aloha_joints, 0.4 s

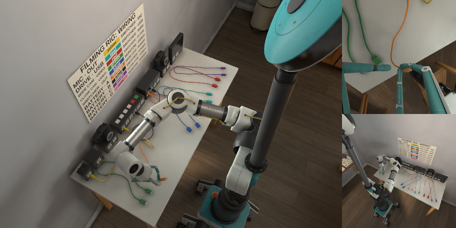R joints 107 -8 -103 72 -63 96 41, 395 167 73, -31 -23 -93, -75 -54 38, 17, tips 0 -29 167, 8 4 200, -4 5 200. Torso joints 247. Base. Camera 146 500 1367, 25 -47 -85, -88 -47 0
[1.860, -0.133, -1.798, 1.255, -1.094, 1.684, 0.715, 0.10, 0.000, -0.029, 0.167, 0.008, 0.004, 0.200, -0.004, 0.005, 0.200, 0.247, 0.000, 0.000, 0.000]

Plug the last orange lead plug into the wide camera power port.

[1.929, -0.213, -1.769, 1.415, -1.317, 1.766, -0.001, 0.16, 0.000, -0.029, 0.167, -0.012, 0.001, 0.192, 0.018, 0.003, 0.191, 0.247, 0.000, 0.000, 0.000]
